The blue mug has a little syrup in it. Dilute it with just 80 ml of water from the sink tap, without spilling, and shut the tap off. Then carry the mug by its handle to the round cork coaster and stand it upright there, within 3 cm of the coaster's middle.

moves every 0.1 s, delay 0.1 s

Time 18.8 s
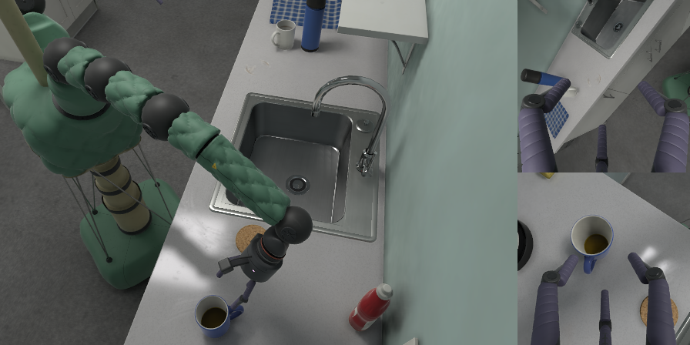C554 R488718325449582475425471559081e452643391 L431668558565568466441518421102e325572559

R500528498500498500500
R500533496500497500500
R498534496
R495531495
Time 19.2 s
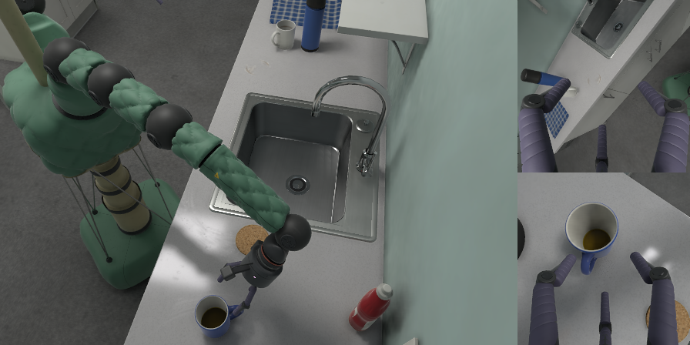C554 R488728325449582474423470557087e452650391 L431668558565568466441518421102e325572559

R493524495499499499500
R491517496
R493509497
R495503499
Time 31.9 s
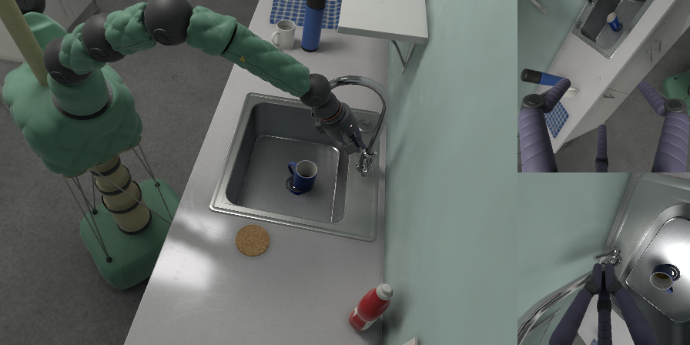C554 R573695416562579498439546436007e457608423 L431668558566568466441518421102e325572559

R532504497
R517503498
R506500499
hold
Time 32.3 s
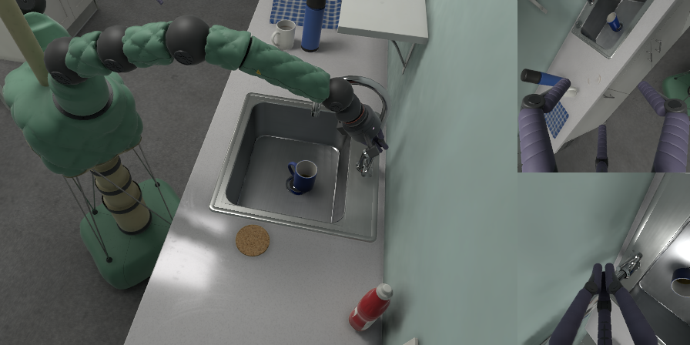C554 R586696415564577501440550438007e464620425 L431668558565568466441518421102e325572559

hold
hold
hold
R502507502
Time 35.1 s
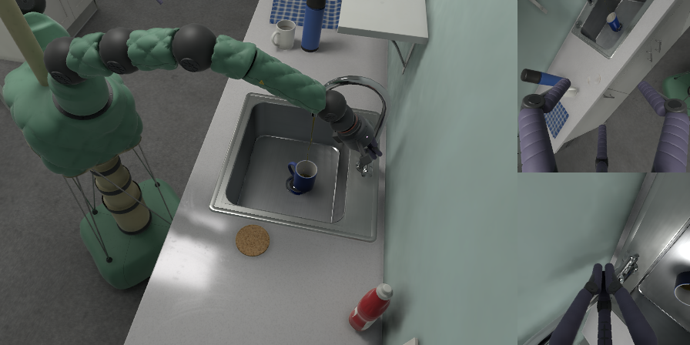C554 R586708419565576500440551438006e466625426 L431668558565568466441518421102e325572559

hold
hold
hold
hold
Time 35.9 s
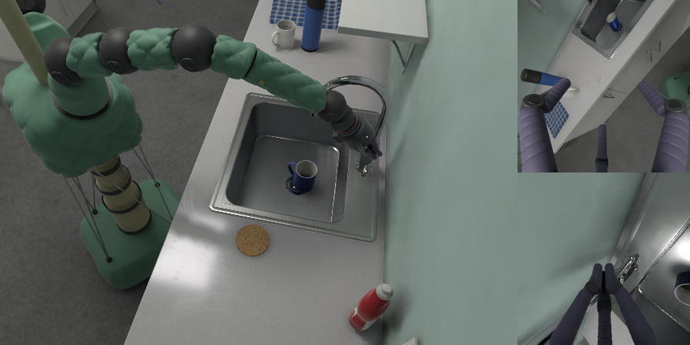C554 R586708419565576500440551438006e466625426 L431668558565568466441518421102e325572559

hold
hold
hold
hold
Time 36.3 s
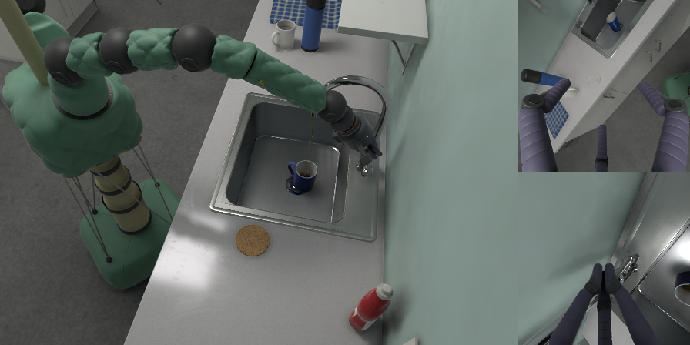C554 R586708419565576500440551438006e466625426 L431668558565568466441518421102e325572559

hold
hold
hold
hold
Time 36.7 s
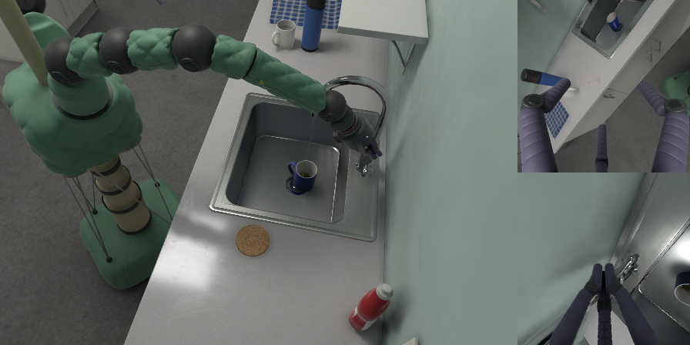C554 R586708419565576500440551438006e466625426 L431668558565568466441518421102e325572559

hold
hold
hold
hold
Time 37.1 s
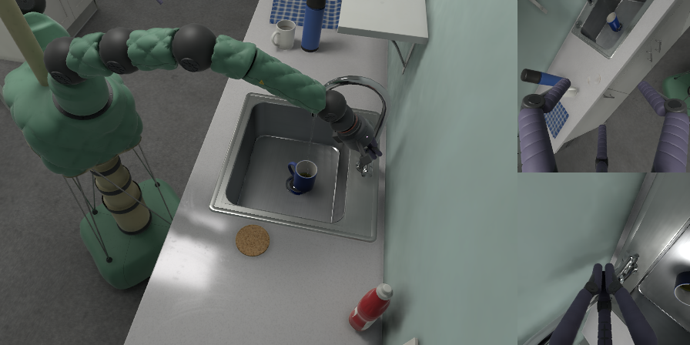C554 R586708419565576500440551438006e466625426 L431668558565568466441518421102e325572559

hold
hold
hold
hold
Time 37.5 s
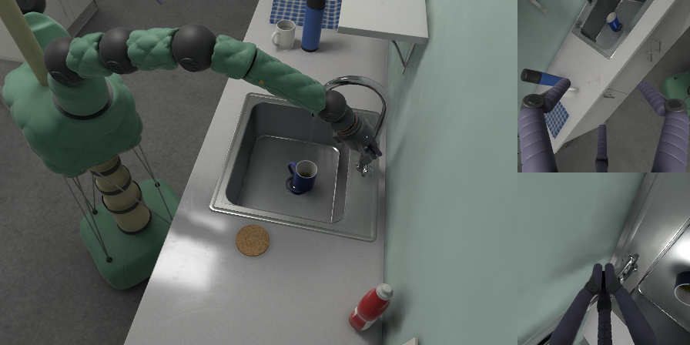C554 R586708419565576500440551438006e466625426 L431668558565568466441518421102e325572559

R495503501501500501500
R495495499503502501500
R494487498505505501500
R487480498508509501500
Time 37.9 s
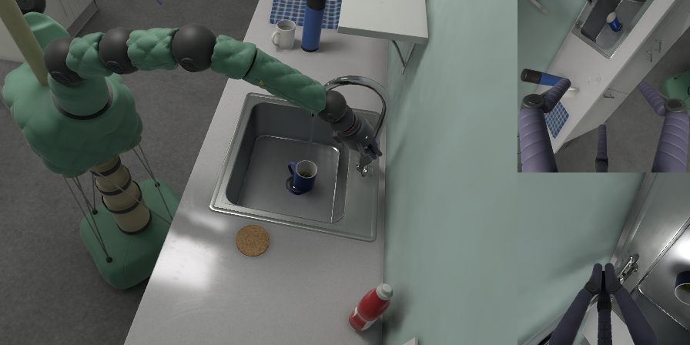C554 R585708419565576500440552439006e466625426 L431668558565568466441518421102e325572559

R481476500511513501500
R476482504513516501500
R475493507514517501500
R479504507514517500500
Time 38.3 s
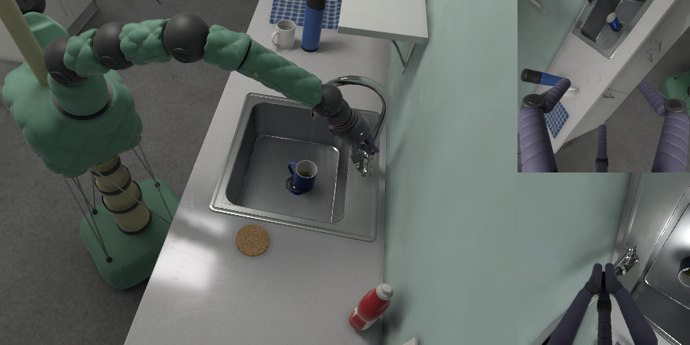C554 R580702419564577501432557453007e462617425 L430668558566568466441518421102e325572559

R483513506515517500500
R489522503515517500500
R496526501514517500500
R504521499513515500500
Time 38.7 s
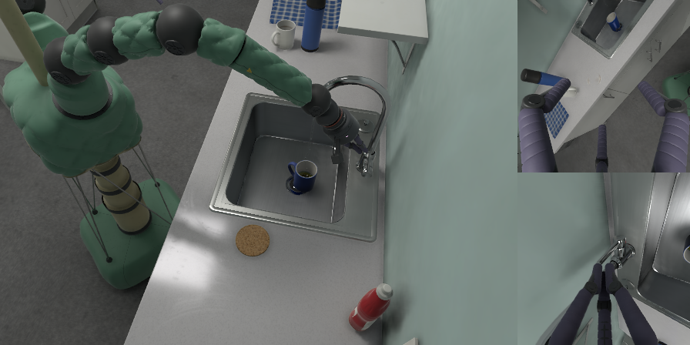C554 R575706421564577501425563478007e460614424 L431668558565568466441518421102e325572559

R512511497510512500500
R514502496507508500500
R513498497
R512497497
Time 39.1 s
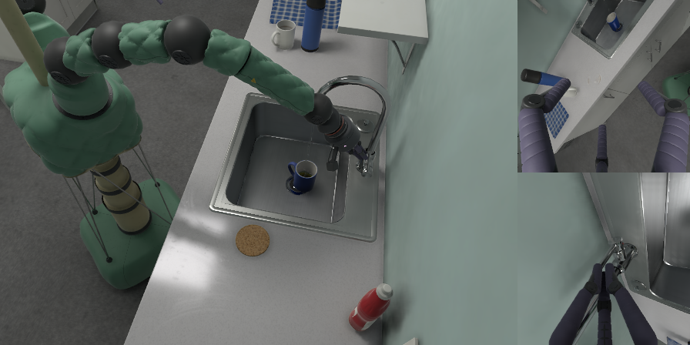C554 R578712421564577501423564498007e463620425 L431668558566568466441518421102e325572559

R513497496
R512497496
R510498496
R508498496
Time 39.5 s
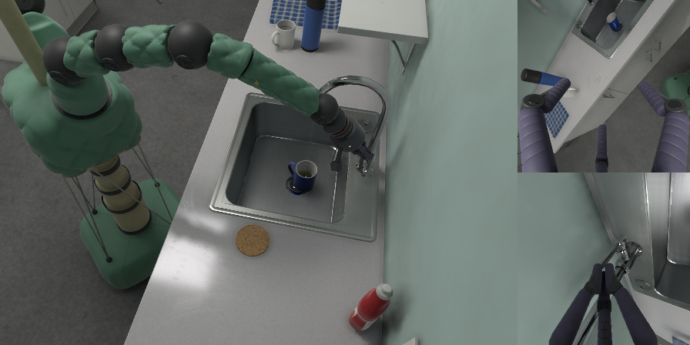C554 R581712420564577501423564500006e465624425 L430668558566568466441518421102e325572559

R507498496
hold
hold
hold
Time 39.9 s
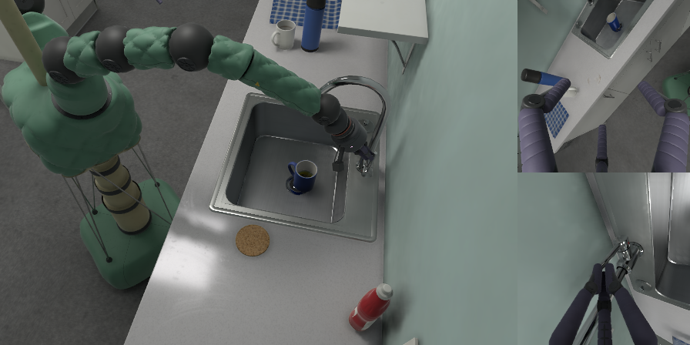C554 R581712420563577501423563500006e465625425 L430668558566568466441518421102e325572559

hold
R497496497
R484494498
R466493498497499500500
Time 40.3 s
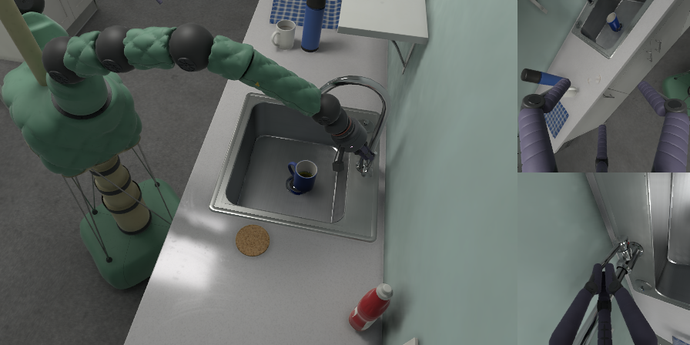C554 R581712420563577501423563500007e465625425 L430668558566568466441518421102e325572559

R449495499495496502504
R445499498491493505500
R451506496488490508509
R461514494485488510500
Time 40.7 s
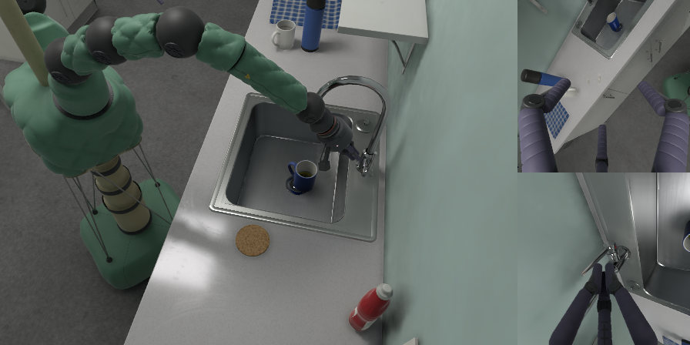C554 R569711419563578500422562494007e459612423 L431668558566568466441518421102e325572559

R468518492484487511513
R471518491484487511500
R472517491484487511504
R473517493484486510500
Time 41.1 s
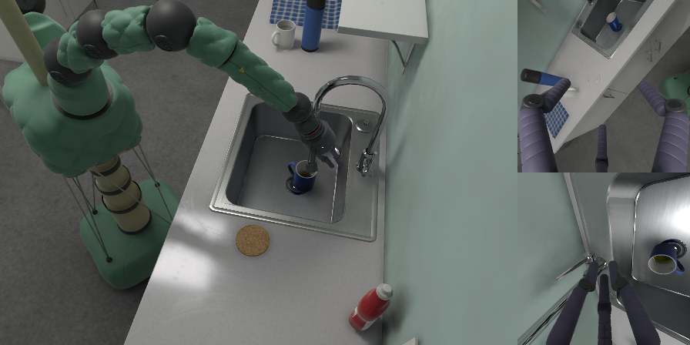C554 R557717417553584494418550473020e456610423 L431668558565568466441518421102e325572559

R474518497484486510504
R475520501485486509500
R476522506485486509503
R477525511485486509500
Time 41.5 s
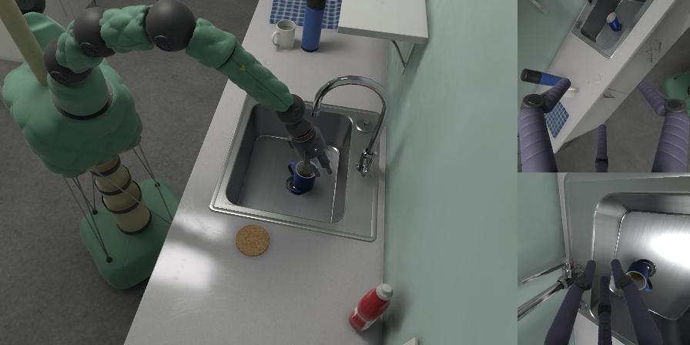C554 R549723415545588486419534452028e456610423 L431668558566568466441518421102e325572559

R479525516484485508504
R481527522484484507500
R482528527485484506500
R484530534486484506503
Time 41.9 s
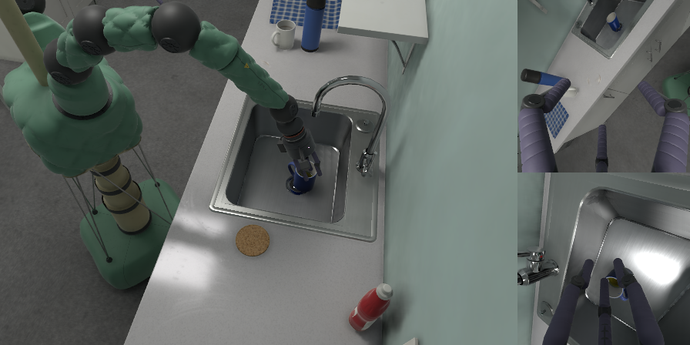C554 R542733420539589477427516434036e458614427 L431668558565568466441518421102e325572559

R485532539486484505506e514524526
R486534544486483505500e515526529
R486535547486482504503
R487535548486482504500
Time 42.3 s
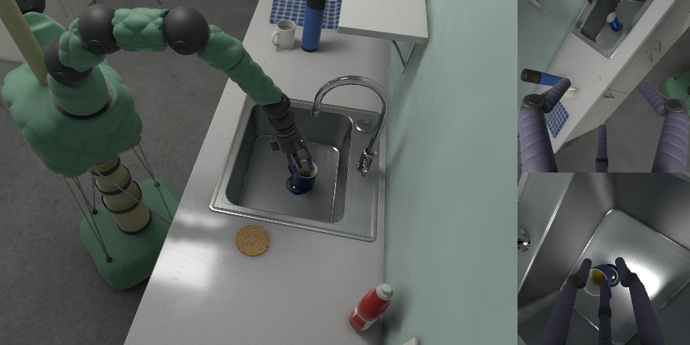C554 R537744432538587470440499420042e462621435 L431668558566568466441518421102e325572559

R487535549486483504500
R488534547487483504500
R488533545488484504504
R490526536490487503500
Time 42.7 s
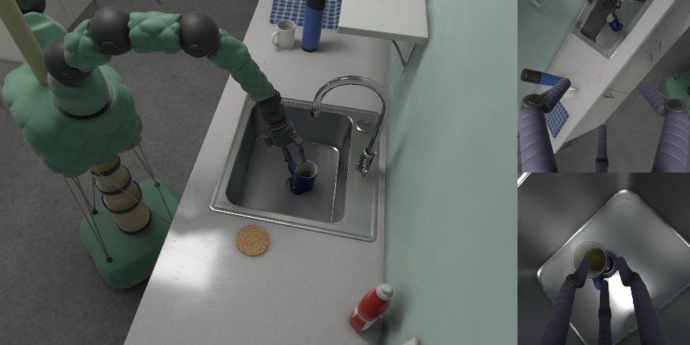C554 R534756448540584464458482411045e465632447 L431668558566568466441518421102e325572559

R492519527492490503500
R495509515
R497503507
hold
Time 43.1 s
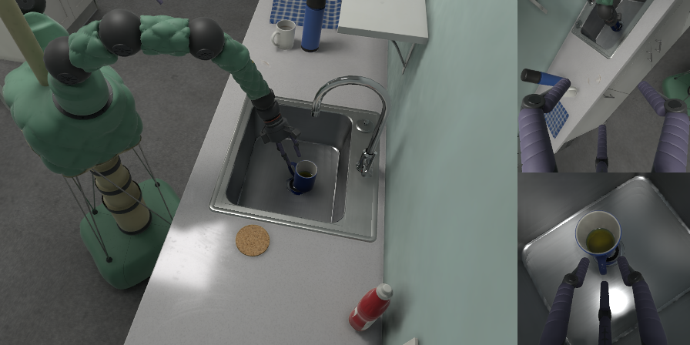C554 R531764459542582461471472409049e467640455 L431668558565568466441518421102e325572559

hold
R499509500500498500500
R499521499500496500500
R500532497500495500500
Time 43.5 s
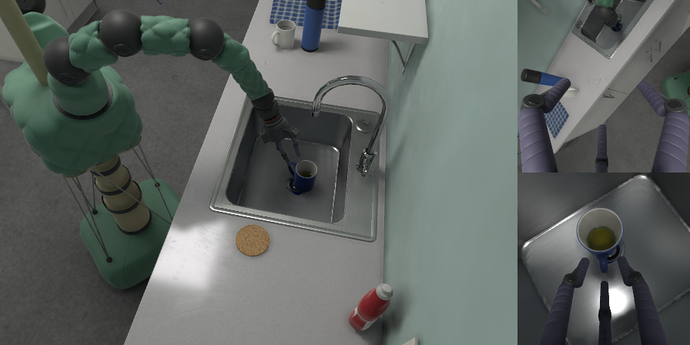C554 R531765459542582461472471408049e467641455 L431668558566568466441518421102e325572559

R502535496500495499500
R505530494
R505524494
R504513495
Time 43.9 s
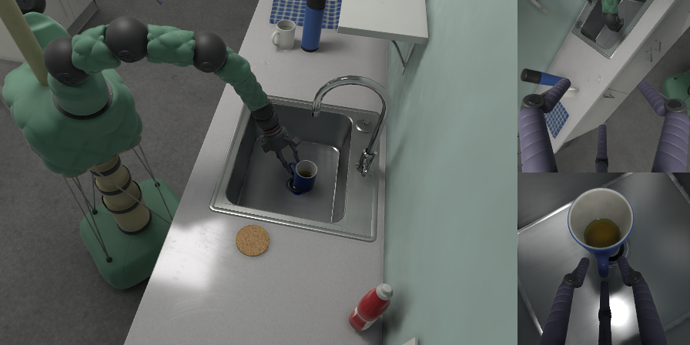C554 R532777458544582463477471407049e468651455 L431668558565568466441518421102e325572559

hold
hold
R499498500500500500460
R499498500500500500460
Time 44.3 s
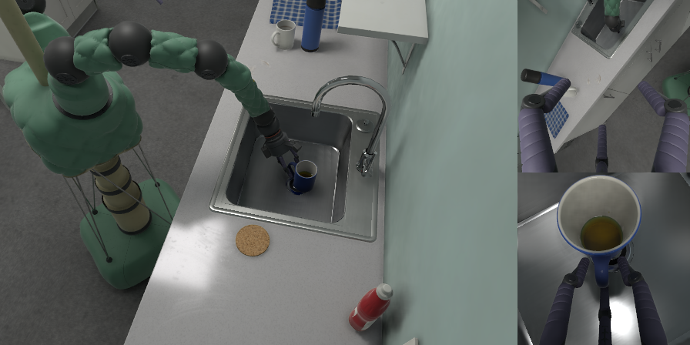C554 R533780457545582464477471407049e468655455 L431668558565568466441518421102e325572559

R499498500500500500460
hold
hold
R499498500500500500461
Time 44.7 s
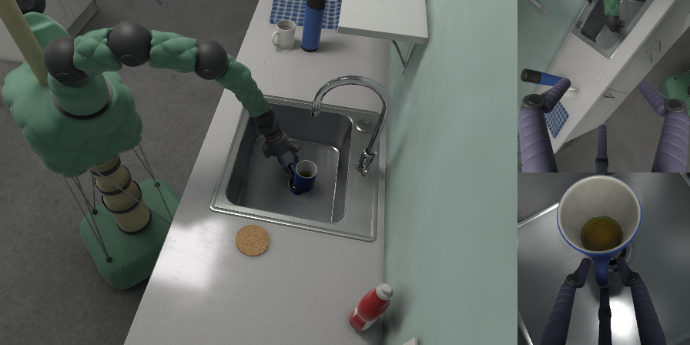C554 R533780457545582464477471407039e468655455 L431668558565568466441518421102e325572559

hold
hold
hold
hold
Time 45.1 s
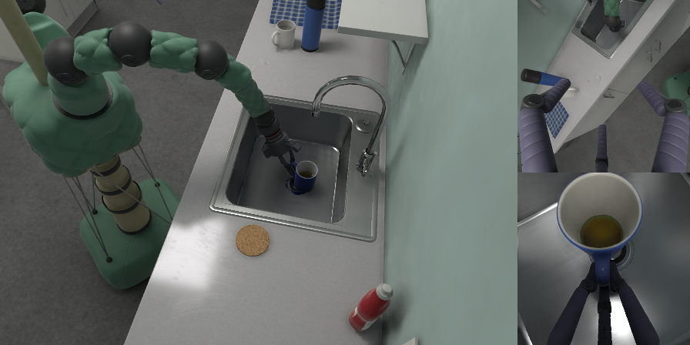C554 R533781457544582464477471407016e468655455 L431668558565568466441518421102e325572559

hold
hold
R499496500
hold
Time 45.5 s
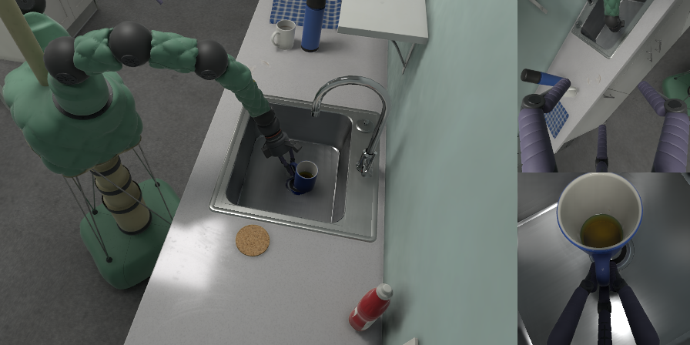C554 R533781457544582464477471407016e468655455 L431668558565568466441518421102e325572559

hold
R499490500
R499483500
R499476500
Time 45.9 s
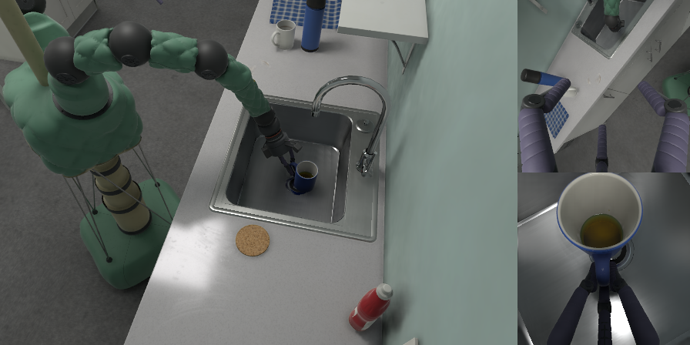C554 R533780457544582464477472407016e468655454 L431668558565568466441518421102e325572559

R499473500
R499474501
R499478501
R499485501
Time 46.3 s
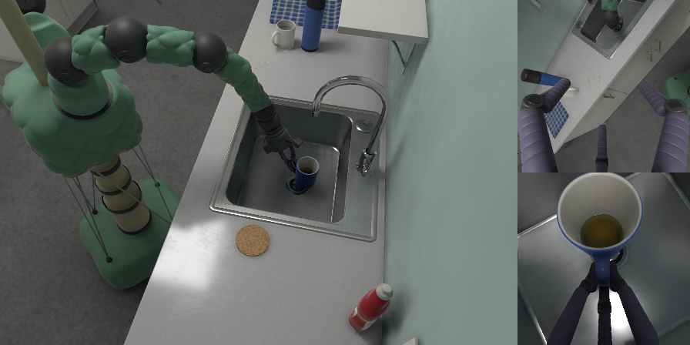C554 R533773456544582464477472407016e468648454 L431668558565568466441518421102e325572559

hold
hold
hold
hold
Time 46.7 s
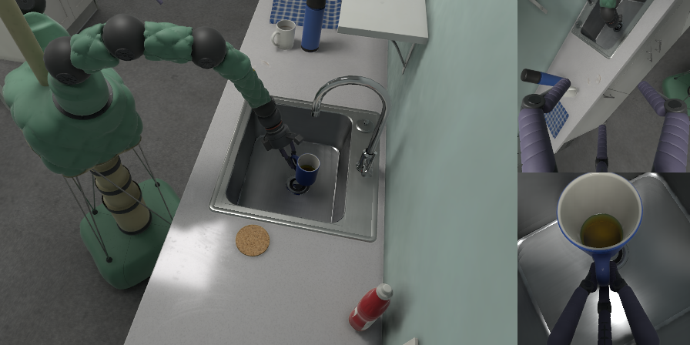C554 R533770457544582464477472407016e468645453 L431668558565568466441518421102e325572559

hold
hold
hold
hold
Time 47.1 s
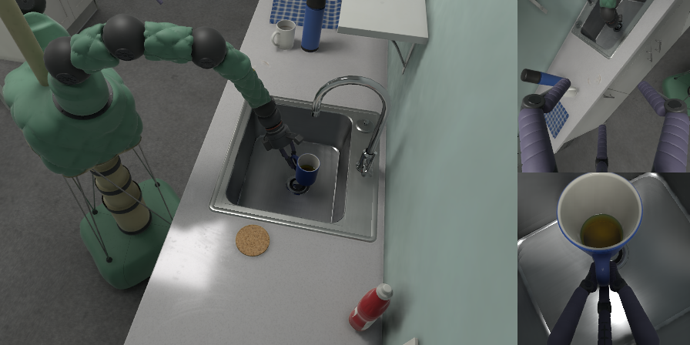C554 R533770457544582464477472407016e468645453 L431668558565568466441518421102e325572559

R499497500499500498500
hold
R497495499
R492489496
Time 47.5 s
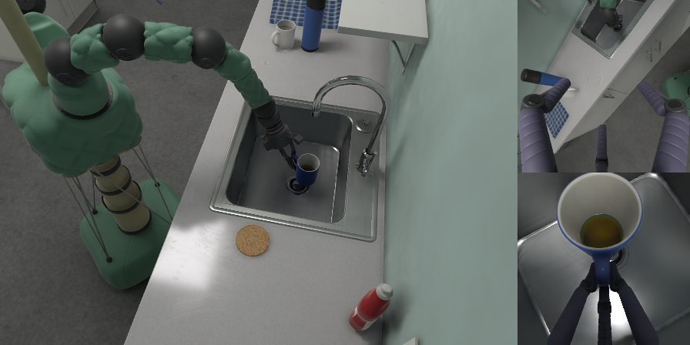C554 R534770457545582464477471407016e468645453 L431668558565568466441518421102e325572559

R486480492
R479470486
R473461482500501500500
R467454477500502500500
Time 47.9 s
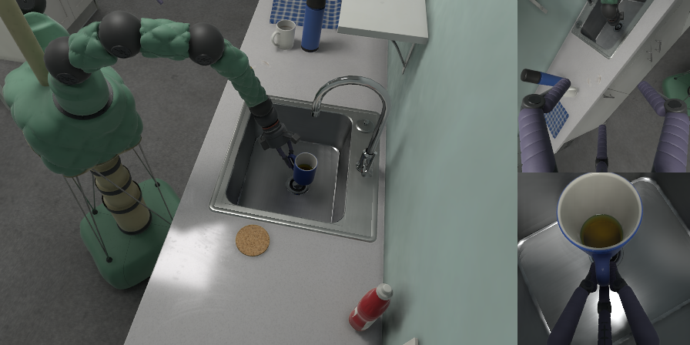C554 R530766455545582464477472407016e466640451 L431668558565568466441518421102e325572559

R463449474
R462447469499503499500
R462448466499503500500
R463450461499504500500
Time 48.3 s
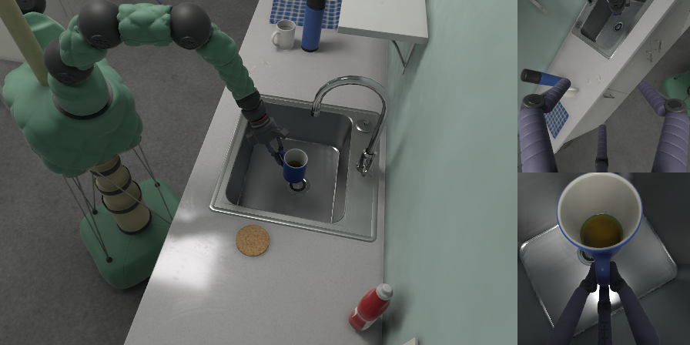C554 R519750446544582464476472407016e460623444 L431668558565568466441518421102e325572559

R465452458499504500500
R467455453499505500500
R469458449499506499500
R471462444499507499500
